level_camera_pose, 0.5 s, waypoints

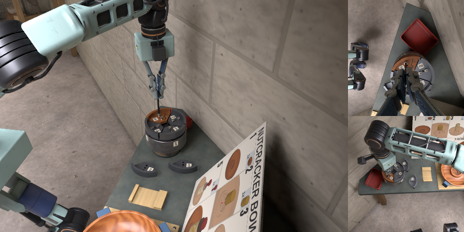R -56 482 718, 1 100 -1, 95 0 32, 4. Base. Camera 674, -1 62 78, 100 1 0
R486620429501600499595500532004 B500500500

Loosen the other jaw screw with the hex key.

R486621430500600501507499600000
